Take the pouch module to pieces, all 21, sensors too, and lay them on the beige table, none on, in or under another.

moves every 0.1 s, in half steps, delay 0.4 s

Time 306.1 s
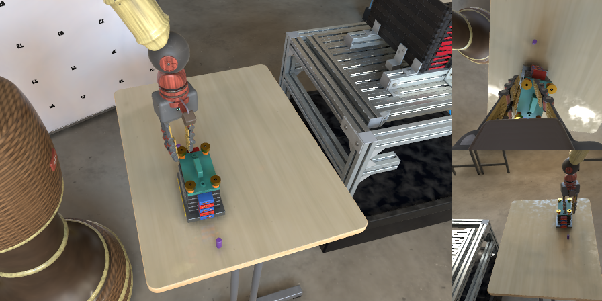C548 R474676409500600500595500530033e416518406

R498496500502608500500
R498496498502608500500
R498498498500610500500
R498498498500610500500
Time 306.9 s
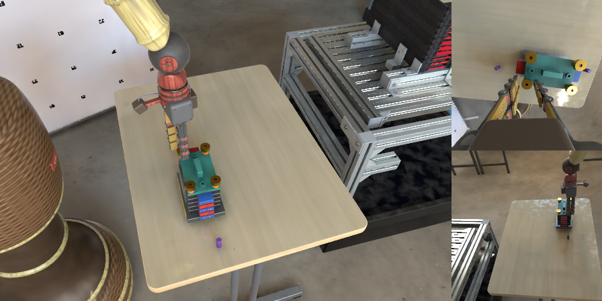C548 R474676409500600500523500403033e416518406

R498498498500610500500
R500498500502608500500
R498498500502608500500
R498496498500608500500
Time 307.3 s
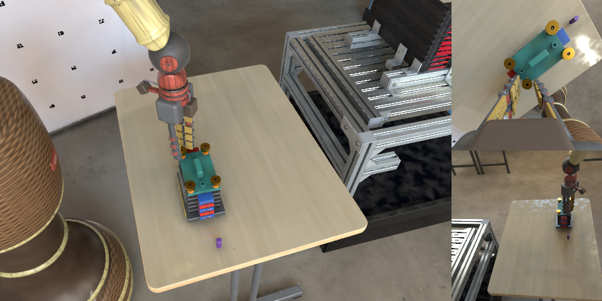C548 R474676409500600500445500416033e416518406

R498496498500608500500
R498498500500610498500
R498498500500610498500
R498496500502600500500
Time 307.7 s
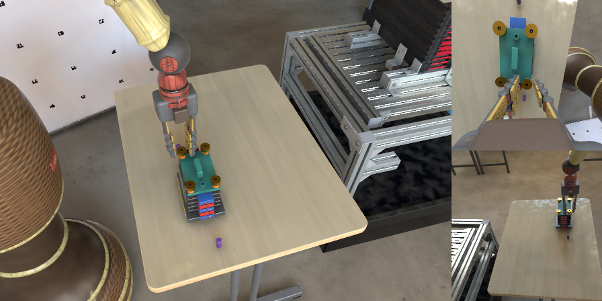C548 R474676409500600500401500483033e416519406

R500496498502562500500
R500498498500522500500
R498498498500504500500
hold
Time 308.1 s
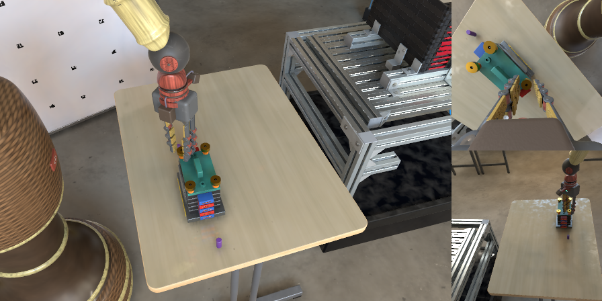C548 R474676409500600499420500560033e416519406

R498496500500500498486
hold
hold
hold
